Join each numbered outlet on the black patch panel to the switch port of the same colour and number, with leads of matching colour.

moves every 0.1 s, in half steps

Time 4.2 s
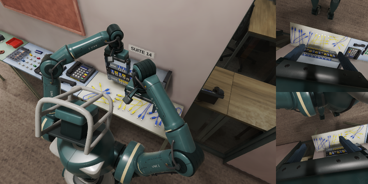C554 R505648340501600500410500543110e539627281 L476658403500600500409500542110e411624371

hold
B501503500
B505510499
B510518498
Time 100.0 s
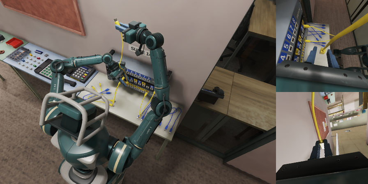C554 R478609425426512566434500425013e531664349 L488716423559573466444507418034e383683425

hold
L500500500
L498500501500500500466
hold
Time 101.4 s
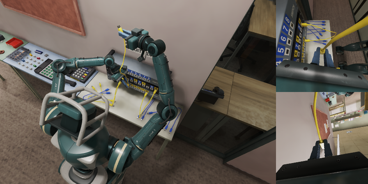C554 R483618422428515568431500428013e539669346 L489721422554579470438514423014e385682425

R547592473488514490500e569540451 L511532490529520508500
R547594473488516488500e561534443 L509530491529520510500
R546594471484518486500 L507526492531520509500
R547594473481520485500 L505526493530520507500
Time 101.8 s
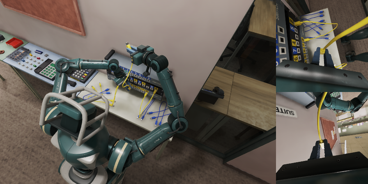C554 R493638416440528575422500437013e552677334 L491727420545587481426525438014e391679423

R547594473481522485500 L505524493529518508500
R545594474480524485500 L505524493529518510500
R547594473478524486500e525514446 L508524494531520509500
R547592473478524486500e519512448 L507522496530520507500
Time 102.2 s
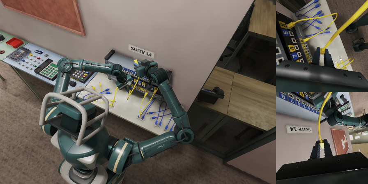C554 R503659411457544579412500452013e559682323 L493733418537593495416531456014e397675421

R545590474477524489500e516512455 L506522499529520508500
R543590475475524490500 L506522499529520508500
R545588474475524490500 L506522499529518508500
R545592474475526490500 L507522501529518510500e530478479
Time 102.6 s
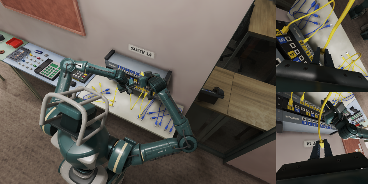C554 R513678405475561576405500469013e563686314 L494737418532594511409533476014e403672418

R547592473476526492500 L508522503531520509500
R547592473475524494500 L508522503530520507500
R547594473476522496500 L509522505529520508500
R547596473476522496500e508522471 L508520507529520510500
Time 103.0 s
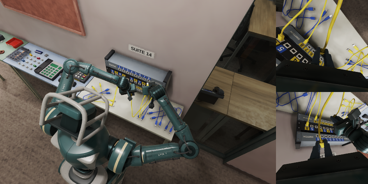C554 R523699399491574567401499487013e565691308 L496742419528592527405530497014e409669414

R547592473479522497500e507518468 L509520509529518510500
R546590471481520498500e506524471 L507520510530518507500
R547592473482518500500 L508520512530520507500
R543588475484514499500 L510520515529520508500
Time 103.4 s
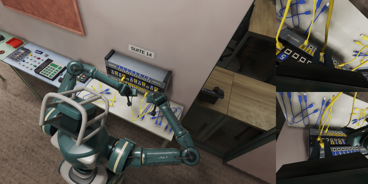C554 R533718393500583556400499501013e566696301 L498746421528586543404522517014e415667410

R534570479488510499500 L511520517529520508500
R524548486493506499500 L511520517529520510500
R512524492496504500500 L510520520529520510500
L511524523529518508500e532502480
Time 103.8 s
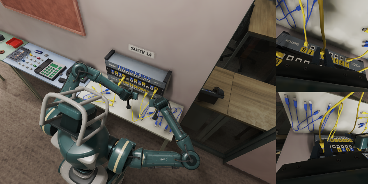C554 R537727390503585552400500506013e567700297 L500751425529577557407510535014e422667407

R500500500 L516530532528518507500e531518491
L521534539525516506500e523542515
L519536540513510505500e511554532
L516530532e502550532
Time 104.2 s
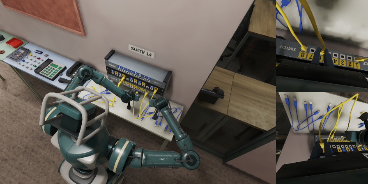C554 R537727390503585552400500506013e567700297 L504758433532570564410500544014e427674408

L510516520e499532521
hold
hold
hold
hold
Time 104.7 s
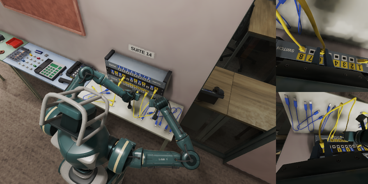C554 R537727390503585552400500506013e567700297 L505759435532570564410500544014e427679411

L503502505502500499500
L505502511
L506502513
L506500513
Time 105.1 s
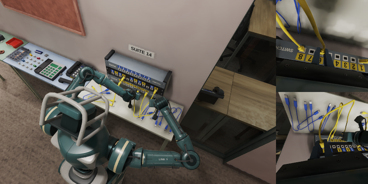C554 R537727390503585552400500506013e567700297 L506760437532569565410500544014e427679411

L505500511
L504500509
L505500511
L505500511
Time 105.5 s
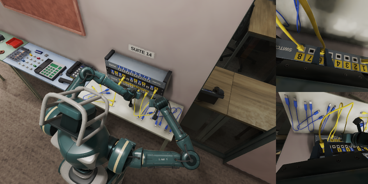C554 R537727390503585552400500506013e567700297 L507760439532569565410500544014e427680412

L504500507
hold
hold
L505502511
L509506518e498518510
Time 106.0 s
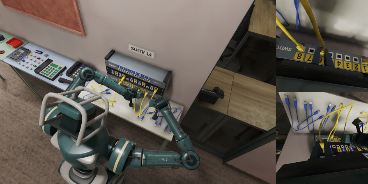C554 R537727390503585552400500506013e567700297 L508760440532569565410500544014e427681412

L511508522e498526514
L511510522e497524512
Le500520509
hold
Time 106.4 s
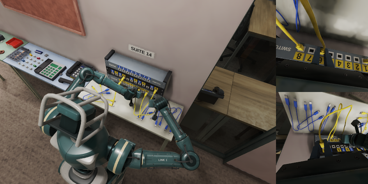C554 R536727390503585552400500506013e567700297 L508760440532569565410500544014e427684414

hold
hold
L506504513
L502500504500500500510
L501498502500500500508
